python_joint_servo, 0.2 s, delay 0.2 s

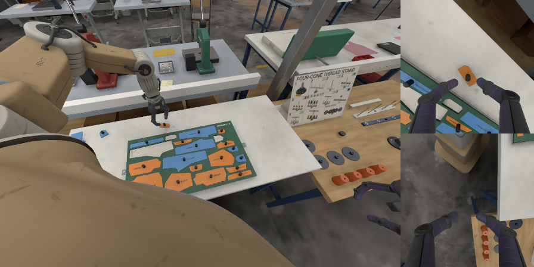R joints 118 55 -122 121 -75 9 120, 328 -357 181, 0 0 -100, 84 54 0, 34, tips 0 -26 146, 0 25 146. L joints 91 52 -119 85 -62 3 -62, 388 428 47, 0 0 -100, 100 -10 0, 35, tips 0 26 146, 0 -25 146. Torso joints 566. Base. Head 28 56. Camera 80 34 603, 49 26 -83, 47 -88 0
right.servo_j([2.065, 0.964, -2.122, 2.104, -1.306, 0.160, 2.087])
right.gripper.move(0.034)
right.move_thumb(0.000, -0.026, 0.146)
right.move_index(0.000, 0.025, 0.146)
left.servo_j([1.587, 0.909, -2.070, 1.486, -1.080, 0.045, -1.081])
left.gripper.move(0.035)
left.move_thumb(0.000, 0.026, 0.146)
left.move_index(0.000, -0.025, 0.146)
torso.move(0.566)
base.move(0.000, 0.000, 0.000)
head.move(0.488, 0.978)

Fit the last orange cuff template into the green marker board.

right.move_thumb(0.000, -0.026, 0.145)
right.move_index(0.000, 0.026, 0.146)
left.servo_j([1.587, 0.903, -2.068, 1.485, -1.083, 0.045, -1.076])
left.move_thumb(0.000, 0.027, 0.146)
